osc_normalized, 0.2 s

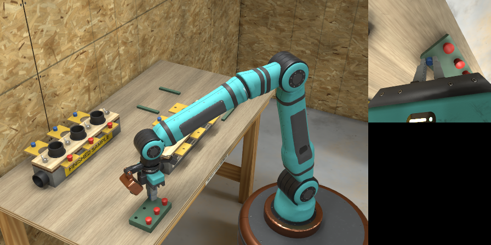R 492 514 45, 0 0 -100, -86 51 0, 17. Base. Camera -120 1549 1157, 35 -75 -56, -91 -42 -1

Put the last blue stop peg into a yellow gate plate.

[0.004, -0.022, 0.193, 0.000, 0.000, 0.000, 1.00, 0.000, 0.000, 0.000]
